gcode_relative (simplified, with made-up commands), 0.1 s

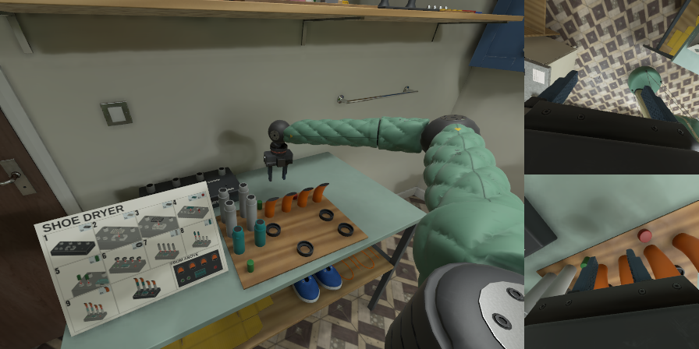R 751 -574 128, 1 0 -100, -38 -93 -1, 50. L 527 692 540, 0 0 -100, 0 -100 0, 110. Base. Head -35 33. Camera 132 -51 665, 68 -49 -54, -58 -81 0

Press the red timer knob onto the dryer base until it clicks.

T1 G91 G1 X-9.9 Y-19.1 Z-7.5 A0.1 B0.0 C3.4 S49.9
T2 G91 G1 X-0.4 Y-0.6 Z0.5
